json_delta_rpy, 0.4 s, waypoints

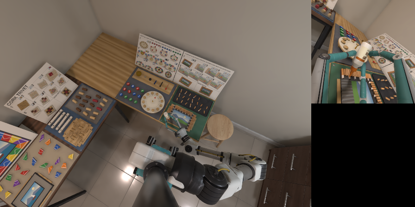R 352 51 101, 54 83 -11, 83 -52 19, 36, tips 0 -28 199, 20 12 199, -19 11 199. Camera 26 13 1179, 33 15 -93, 39 -92 0

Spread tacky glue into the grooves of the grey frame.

{"arm": {"position": {"x": -0.3, "y": 1.5, "z": -3.2}, "rotation": {"roll": 0.2, "pitch": 0.4, "yaw": 0.0}, "grip": 0.12, "thumb": {"thumb_x": 0.0, "thumb_y": 6.9, "thumb_z": -1.6}, "index": {"index_x": -2.6, "index_y": -5.6, "index_z": -1.3}, "middle": {"middle_x": 1.6, "middle_y": -5.5, "middle_z": -1.0}}}
